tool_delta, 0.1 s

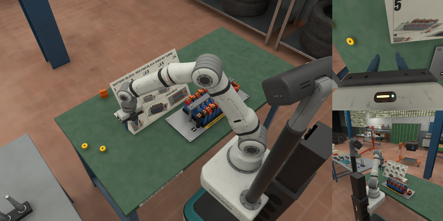R -180 1008 762, -4 100 -4, 77 5 63, 46. Base. Camera 1117, -1 76 65, 100 1 0

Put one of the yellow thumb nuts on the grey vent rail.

R517430525498500471500 B500500500
